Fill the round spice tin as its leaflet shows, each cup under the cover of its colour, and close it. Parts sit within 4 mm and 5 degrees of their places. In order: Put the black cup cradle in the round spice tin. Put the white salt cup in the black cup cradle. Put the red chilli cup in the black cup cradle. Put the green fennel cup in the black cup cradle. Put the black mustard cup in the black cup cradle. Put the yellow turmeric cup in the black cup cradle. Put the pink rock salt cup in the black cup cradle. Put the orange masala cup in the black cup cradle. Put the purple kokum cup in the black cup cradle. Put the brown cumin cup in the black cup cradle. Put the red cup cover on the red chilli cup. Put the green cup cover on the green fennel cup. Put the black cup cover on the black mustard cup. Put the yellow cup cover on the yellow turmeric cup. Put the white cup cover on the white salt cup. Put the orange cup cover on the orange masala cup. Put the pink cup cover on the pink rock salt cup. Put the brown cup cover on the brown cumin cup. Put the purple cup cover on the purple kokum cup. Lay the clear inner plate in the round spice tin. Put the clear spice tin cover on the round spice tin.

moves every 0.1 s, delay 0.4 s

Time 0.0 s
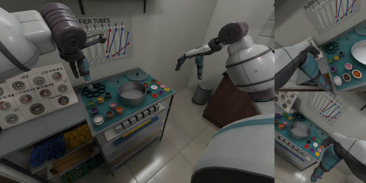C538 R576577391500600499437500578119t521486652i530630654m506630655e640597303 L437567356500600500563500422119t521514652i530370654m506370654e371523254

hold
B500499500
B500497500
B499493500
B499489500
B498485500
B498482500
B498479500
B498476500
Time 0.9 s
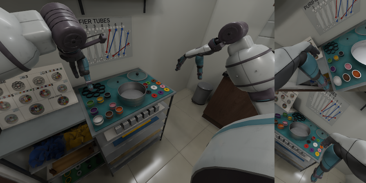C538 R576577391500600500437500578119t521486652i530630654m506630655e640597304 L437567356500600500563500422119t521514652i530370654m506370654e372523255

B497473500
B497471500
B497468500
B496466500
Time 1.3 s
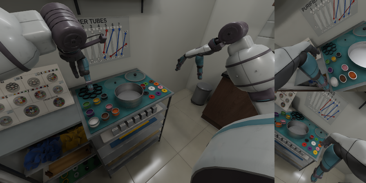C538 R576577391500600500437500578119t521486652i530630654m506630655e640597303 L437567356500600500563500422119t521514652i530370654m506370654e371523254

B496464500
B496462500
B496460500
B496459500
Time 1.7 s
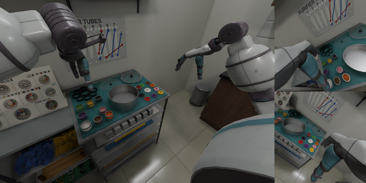C538 R576577391500600500437500578119t521486652i530630654m506630655e641597304 L437567356500600500563500422119t521514652i530370654m506370654e373523255

B496459500
B496459500
B495459500
B495459500
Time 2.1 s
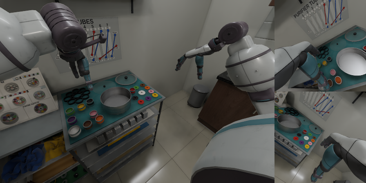C538 R576577391500600500437500578119t521486652i530630654m506630655e642597305 L437567356500600500563500422119t521514652i530370654m506370654e373523256

B496459500
B496460500
B496462500
B496463500
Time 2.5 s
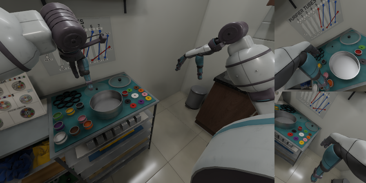C538 R576577391500600499437500578119t521486652i530630654m506630655e642597304 L437567356500600500563500422119t521514652i530370654m506370654e373523255

B497465500
B497467500
B497469499
B497472500
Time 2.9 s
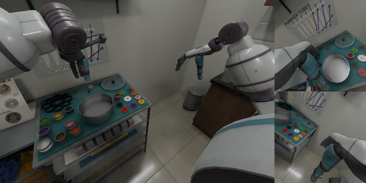C539 R576577391500600499437500578119t521486652i530630654m506630655e641597304 L436567356500600500563500422119t521514652i530370654m506370654e373523255

B497475500
B497478500
B498481500
B498484500
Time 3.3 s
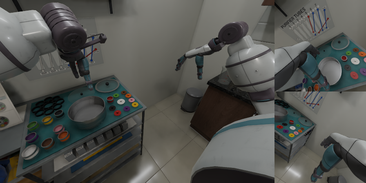C539 R576577391500600499437500578119t521486652i530630654m506630655e640597303 L437567356500600500563500422119t521514652i530370654m506370654e371523254

B499487500
B499491500
B500495500
hold
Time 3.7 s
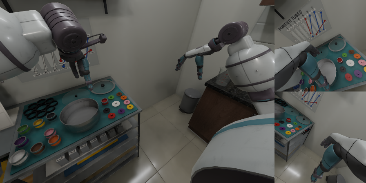C539 R576577391500600499437500578119t521486652i530630654m506630655e640597304 L436567356500600500563500422119t521514652i530370654m506370654e372523255

hold
hold
hold
hold
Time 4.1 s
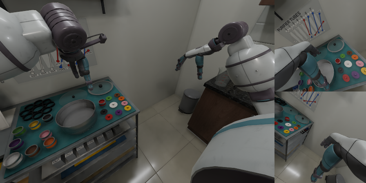C539 R576577391500600499437500578119t521486652i530630654m506630655e639597303 L436567356500600500563500422119t521514652i530370654m506370654e371523254

hold
hold
R498499500
R495499501500499500500
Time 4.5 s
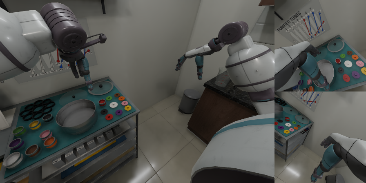C538 R576577391500600500437500578119t521486652i530630654m506630655e640597303 L437567356500600500563500422119t521514652i530370654m506370654e372523254

R492498502
R489498502501498500500e497499506
R486497502501497500500e495499509
R484496503501497500500e495498510
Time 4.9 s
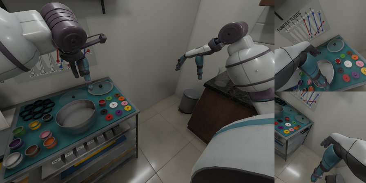C538 R576577391500600499437500578119t521486652i530630654m506630655e640597303 L437567356500600500563500422119t521514652i530370654m506370654e371523254

R482494504501497501500e496495511
R479495503501496501500e495495512
R477494503502496500500e494494513
R475493503502495500500e494493514
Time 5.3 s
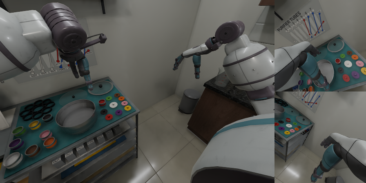C538 R571576392500600500435500576119t521486652i530630654m506630655e639596306 L437567356500600500563500422119t521514652i530370654m506370654e371523254

R473492503502495500500e493491516
R472492502502495500500e493491516
R471490502502495500500e493489517
R470491501502494500500e493488517
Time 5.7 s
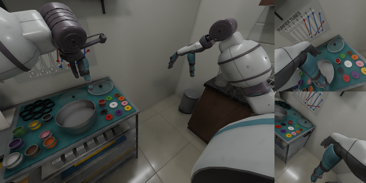C538 R563574394500600502431498573119t521486652i530630654m506630655e637593311 L437567356500600500563500422119t521514652i530370654m506370654e371523254

R469490501502494500500e493487517
R469489500503494500500e493485516
R469489499503495500500e493484516
R470490497503495500500e494483515
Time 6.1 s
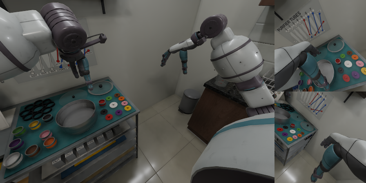C538 R552570395500600505426497567119t521486652i530630654m506630655e634589318 L437567356500600500563500422119t521514652i530370654m506370654e372523254

R471490497502495499500e494482516
R472490497503494499500e494480515
R474490496503495499500e495479513
R476490496503495499500e495477512
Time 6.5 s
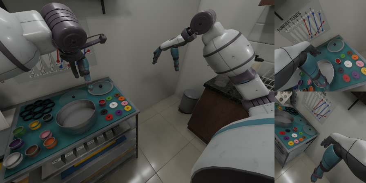C538 R539566396501600508421496561119t521486652i530630654m506630655e632582325 L436567356500600500563500422119t521514652i530370654m506370654e371523254

R478491495502496498500e496477511
R480492495502496498500e498477509
R483493496502497498500e499476507
R486495497502498498500e501475505
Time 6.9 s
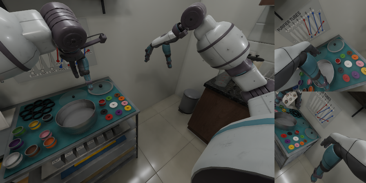C538 R529562395503599512417496555119t521486652i530630654m506630655e630572331 L437567356500600500563500422119t521514652i530370654m506370654e372523254

R489495497502498498500
R492496496502499498500e503477501
R495496497501499498500e504475499
R498498498501500498500e507475496
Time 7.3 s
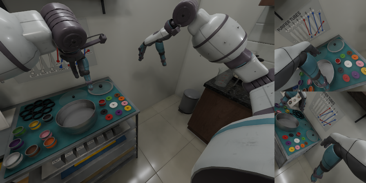C538 R519559393506599515413497550119t521486652i530630654m506630655e629561335 L436567356500600500563500422119t521514652i530370654m506370654e372524254

R501499499501501498500e509475494
R504500499e510476491
R507501500500502499500e512477490
R510502500500503498500e511476488
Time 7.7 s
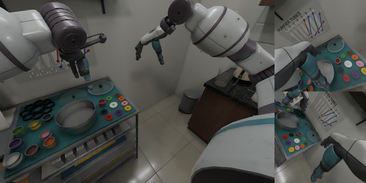C538 R516557392509598518413500548119t521486652i530630654m506630655e631551336 L437567356500600500563500422119t521514652i530370654m506370654e371523254

R513502501500503499500e513476487
R515504501499503499500e513479485
R518504502499504500500e515482482
R521502501499505500500e515483481
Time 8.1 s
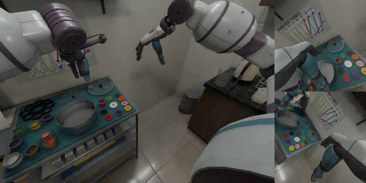C538 R517557391512598519413501549119t521486652i530630654m506630655e634542333 L437567356500600500563500422119t521514652i530370654m506370654e372523254

R521507500499505500500e514490482
R521506501499505501500e515490480
R521508501498506501500e515492480
R521508500498506502500e514494480
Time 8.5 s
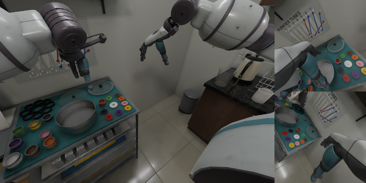C539 R523558392515597518416503554119t521486652i530630654m506630655e639533327 L437566356500600500563500422119t521514652i530370654m506370654e372523254

R522508499498505502500e513496480
R522508499498505502500e513498480
R521510498497505502500e513501481
R520510499498505503500e512502481
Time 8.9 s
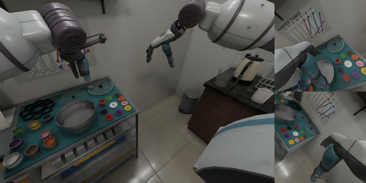C538 R532561392515598514420504560119t521486652i530630654m506630655e645529319 L437567356500600500563500422119t521514652i530370654m506370654e371523254

R520510499498505503500e511501481
R519511498497505503500e511504482
R517510497497505503500e510504483
R516510497498505503500e509506484
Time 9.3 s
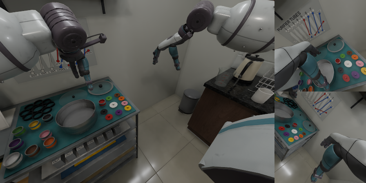C538 R539564391513598511424503565119t521486652i530630654m506630655e650528311 L437567356500600500563500422119t521514652i530370654m506370654e371523254

R515511497498504503500e508507485
R513509497498504503500e507505486
R512509497498504503500e506503487
R510509497498503502500e505506490
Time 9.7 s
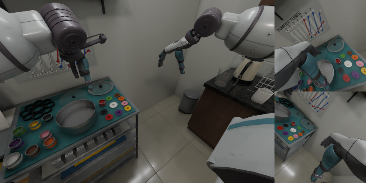C538 R548569390509599506429502571119t521486652i530630654m506630655e654529303 L436567356500600500563500422119t521514652i530370654m506370654e371523254

R509507498498503502500e505507491
R508507498498502502500e504506492
R507506498499502502500e504503491
R505505498499502502500e504504492
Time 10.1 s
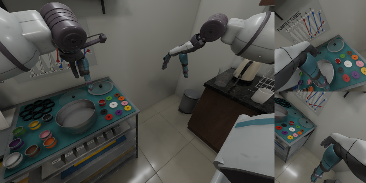C538 R553573388505600503434501575119t521486652i530630654m506630655e657531297 L437567356500600500563500422119t521514652i530370654m506370654e371523254

R504504498e502503495
R503503499499501501500e502502496
Re501503499
hold
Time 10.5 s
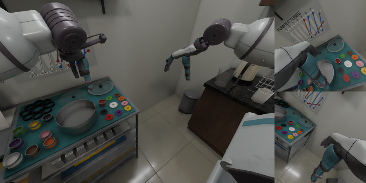C538 R556576387502600501436501577119t521486652i530630654m506630655e659533293 L437567356500600500563500422119t521514652i530370654m506370654e371523254

R500500500
hold
hold
hold
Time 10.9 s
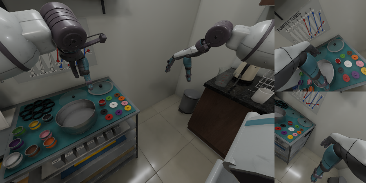C538 R558577387500600499437501578119t521486652i530630654m506630655e660535292 L437567356500600500563500422119t521514652i530370654m506370654e371523254

Li499500500m500503500
Li497500500m500524497
Li494500500m501558479
Li493500499m502567450
Lm502547445
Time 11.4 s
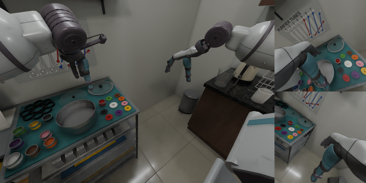C538 R558577387500600499437501578119t521486652i530630654m506630655e660535292 L436567356500600500563500422119t521514652i530370654m506370654e371524254

Lm502518462
hold
Lm500501495
Lt500499500i500498499m500500498
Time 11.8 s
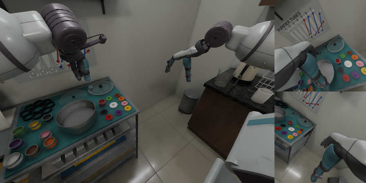C538 R558577387500600499437501578119t521486652i530630654m506630655e660535292 L436567356500600500563500422094t521514652i524372653m507428632e371524254

R491500502 L490499502500499500500i500496499
R478499506500499500500 L477498504500497500500t500496501i500499500
R463499510500498500500 L461499508500494500500t500500501i500496498
R451500513500498500500 L450501510500493500500t500498501i499500500
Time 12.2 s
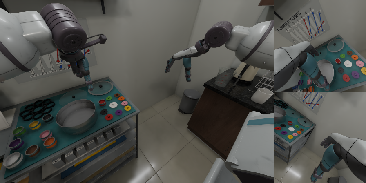C538 R557577387500600499437501578119t521486652i530630654m506630655e660535292 L436567356500600500563500422083t521514652i522375654m508446594e371524254

R446501515500497500500 L444503511500492500500t500501500i500498499e489504485
R445502515 L443503511500492500500t500497501i500503501e490501485
R447503515501498500500 L444504511501492500500t500499500i500501500e491501486
R447502515501497500500 L445503511501492500500t500498501i500499500
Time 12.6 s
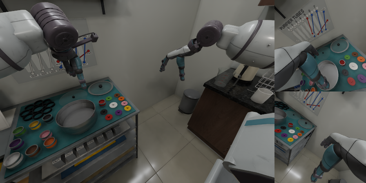C538 R547577390500600499436501577119t521486652i530630654m506630655e656536300 L426567359500600500567500426081t522511652i522374654m508446593e369524252

R447505514 L445507510501492500500t500501500i500495499
R446506515501498501500 L444508510500492501500t500499500i500497499
R446508515501497501500 L444511511500492501500t499500500
R447508515 L445512511501492501500t500499500e498505498
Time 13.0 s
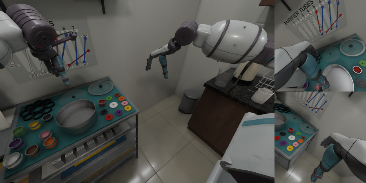C538 R525578396500600499434501575119t521486652i530630654m506630655e645538320 L403568363500600500575499434077t522510653i522378655m508446593e365525246

R448510514500498500500 L446514510501492500500e499504500
R449512514501497500500e457507531 L447515510501492501500t500499500i499498499
R450516514501497500500e459507527 L448519510501492501500
R451520514501498501500e459509524 L449522510501492501500t500499500i500498499
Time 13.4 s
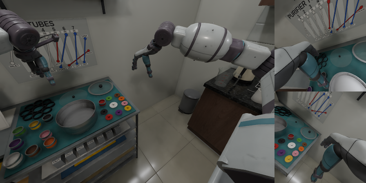C538 R503580402500600500431500572119t521486652i530630654m506630655e629542337 L380571368501600499582499443078t521510653i522378655m508446593e364528244

R454527513501498501500e460512521 L451526510501492501500i500497499
R458532512501497501500e464514517 L453531510501492501500t500499500i500496499
R468535509e472514512 L457535509500492501500t500497500i500497499
R480534506501498500500e482511507 L460538509501492501500t500499500i500495499
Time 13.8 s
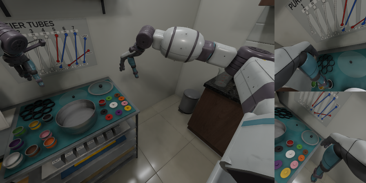C538 R482585408500600499428501570119t521486652i530630654m506630655e611545351 L358578372501600499588499453075t521508653i521380656m508446593e364531245

R491528503 L467544508501493501500t500499500i500497499
R498517501 L471548506501492501500t500495501i500501500m500500499
R501509500500500501500 L479552505501492501500t500499500i500498499m500501500
L485554503501492501500t500498500m500501500e512526515
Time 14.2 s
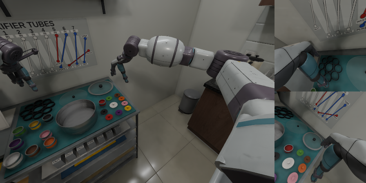C538 R467598413500600500426500567119t521486652i530630654m506630655e597551359 L339591376501600499593499463072t522506653i522381656m508446593e366537249

L492550503500493501500t500495501i500498500m500500499e513523513
L496541502500495501500t500501500i500494498m500499500e511519511
L500529501t500499500i500495499
L500516500t500496500i500501500m500500499
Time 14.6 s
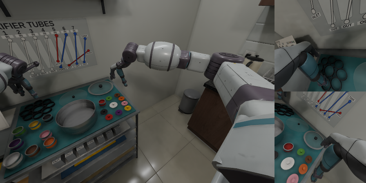C538 R465605413500600500425500567119t521486652i530630654m506630655e594553359 L328608378501600500596499473068t522503654i522384657m508446592e371547256

L501508500t500502499i500500499m500500501
Lt500499500i500502500m500501500
Lt500505499i500498499m500500501
L500501500500499500500t500503500
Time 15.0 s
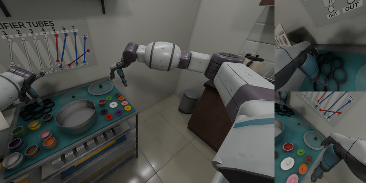C539 R465605413500600500425500567119t521486652i530630654m506630655e595553359 L326626378500600500598499480070t522502654i522378655m508445593e375555260

hold
L500500500500500500500
hold
L500500500
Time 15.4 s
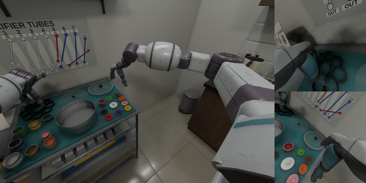C538 R465605413500600500425500567119t521486652i530630654m506630655e595553359 L326627379500600500598500480068t522502653i522381655m508446593e376556260

hold
Ri499500500m500497500
Ri497500500m500476497
Ri494500500m501442479
Ri493500499m502432450
Rm502453445
Rm502482462
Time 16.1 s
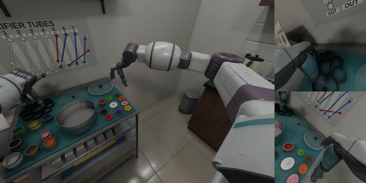C538 R465605413500600500425500567119t521486652i530630654m506630654e595553359 L326627379500600500598500480072t521505653i522380655m508446593e376557260

hold
Rm500499495
Rm500500498
L500508499
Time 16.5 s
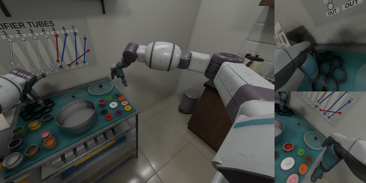C538 R465605413500600500425500567085t521486652i523626654m507558609e595553359 L326627379500600500598500480072t521505653i522380655m508446593e376557260

L500519498
L500525498
L500521499
L500512500
hold
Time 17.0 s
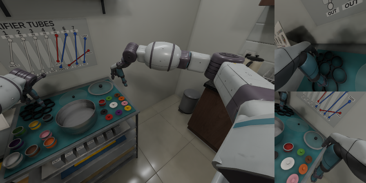C538 R465605413500600500425500567083t521486652i522626654m508554593e595553359 L326627379500600500598500480072t521505653i522380655m508446593e376557260

hold
hold
Lt500496500i500504500
Li500505500
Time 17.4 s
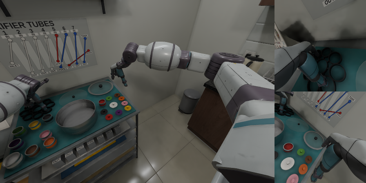C539 R465605413500600500425500567083t521486652i522626654m508554593e595553359 L326636378500600500598500480072t521505653i522380655m508446593e377562260

Lt500496500i500505500
Lt500496500i500505500
Lt500496500i500505500
Lt500496500i500505500
Lt500496500i500505500
hold
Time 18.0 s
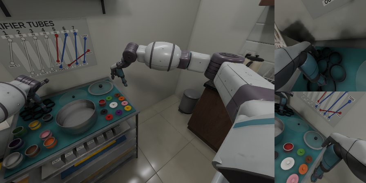C538 R465605413500600500425500567083t521486652i522626654m508554593e595553359 L326636378500600500598500480065t522501653i522384655m508446593e377562261

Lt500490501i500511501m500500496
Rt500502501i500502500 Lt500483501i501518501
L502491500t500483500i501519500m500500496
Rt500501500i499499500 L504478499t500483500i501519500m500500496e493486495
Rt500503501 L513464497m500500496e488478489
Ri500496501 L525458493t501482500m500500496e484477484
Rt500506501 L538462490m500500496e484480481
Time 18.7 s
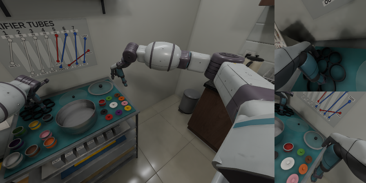C538 R465605413500600500425500567083t521487652i522627654m508554593e595553359 L326636378500600500598500480058t522495654i522389655m508446589e377562261

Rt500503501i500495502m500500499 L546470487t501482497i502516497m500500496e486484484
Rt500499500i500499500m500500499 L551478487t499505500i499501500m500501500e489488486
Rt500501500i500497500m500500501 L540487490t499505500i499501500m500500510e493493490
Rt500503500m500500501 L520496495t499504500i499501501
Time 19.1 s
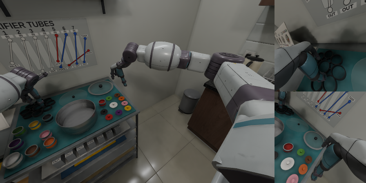C538 R465605413500600500425500567078t522490653i521624654m508554593e595553359 L333622376499600501598501480036t522482654i522405655m509445585e372555256

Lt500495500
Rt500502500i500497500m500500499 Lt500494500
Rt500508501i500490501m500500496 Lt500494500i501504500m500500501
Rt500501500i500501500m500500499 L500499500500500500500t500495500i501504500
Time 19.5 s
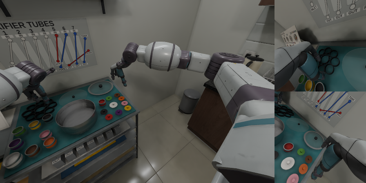C538 R465605413500600500425500567074t522493654i522620655m508554593e595553359 L350614371499600501598501480032t521481653i522410654m509446588e367549250

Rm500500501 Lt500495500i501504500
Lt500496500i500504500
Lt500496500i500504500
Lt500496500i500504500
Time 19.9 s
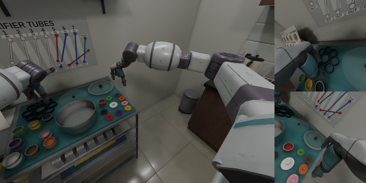C538 R465605413500600500425500567065t522499654i522613655m508554591e595553359 L350614371500600500598500480023t522474653i523415655m509446593e367549250

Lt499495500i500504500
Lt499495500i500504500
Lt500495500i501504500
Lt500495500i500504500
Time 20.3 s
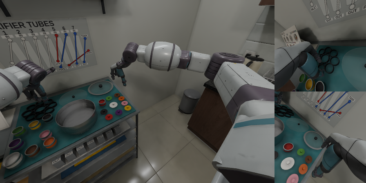C538 R465605413500600500425500567070t522497654i522619655m508554593e595553359 L350614371500600500598500480016t522469653i523420655m509446593e367549250

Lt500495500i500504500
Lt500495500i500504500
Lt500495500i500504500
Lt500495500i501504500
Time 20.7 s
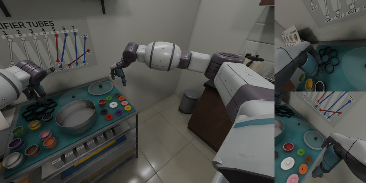C538 R465605413500600500425500567070t522497654i522619655m508554593e595553359 L350614371500600500598500480007t521463653i524425655m509446593e367549250

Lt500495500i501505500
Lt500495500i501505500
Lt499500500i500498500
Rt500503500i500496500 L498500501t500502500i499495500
